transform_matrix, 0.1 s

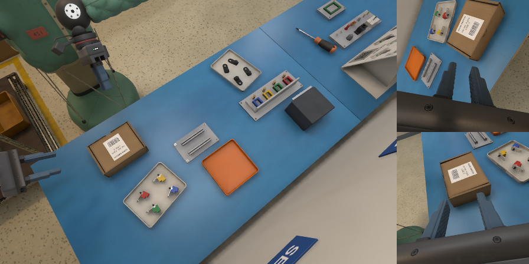R 738 -199 1042, 14 84 -52, 99 -16 1, 44. L 624 48 1078, 71 -19 -68, -70 -25 -67, 22. Base. Camera 1102 27 1692, -27 24 -93, 61 79 3
right matrix: 0.078 0.987 0.142 0.738 0.515 -0.162 0.841 -0.199 0.853 0.007 -0.521 1.042; gripper: 0.044
left matrix: 0.041 -0.700 0.713 0.624 -0.951 -0.246 -0.187 0.048 0.306 -0.671 -0.676 1.078; gripper: 0.022
base: 0.000 0.000 0.000

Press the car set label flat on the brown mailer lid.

right matrix: 0.081 0.985 0.155 0.731 0.499 -0.174 0.849 -0.214 0.863 0.008 -0.505 1.043
left matrix: 0.041 -0.703 0.710 0.625 -0.951 -0.246 -0.189 0.047 0.308 -0.667 -0.678 1.077
